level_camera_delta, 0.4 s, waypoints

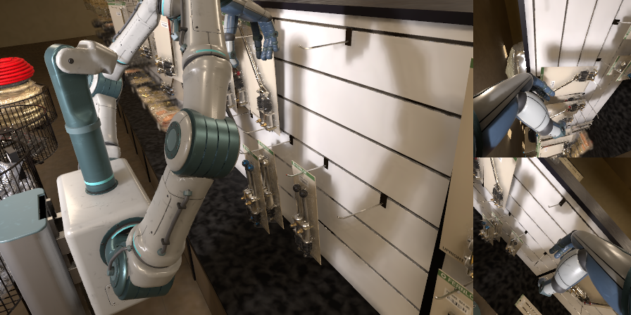R 13 157 768, 1 100 1, 79 -2 61, 55, tips 15 12 122, 21 83 123, 4 81 123, -12 82 120, -28 88 104. L -136 172 1140, -24 68 70, -92 7 -39, 55, tips 15 -12 122, 21 -83 123, 4 -81 123, -12 -82 120, -28 -89 104. Camera 1564, -4 46 89, 100 8 0

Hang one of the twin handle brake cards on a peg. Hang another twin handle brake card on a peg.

R523575560502504498479t500509500i500486500m500488500r500487500l500487503 L526534540575529545479t500491500i500514500m500512500r500513500l500510503
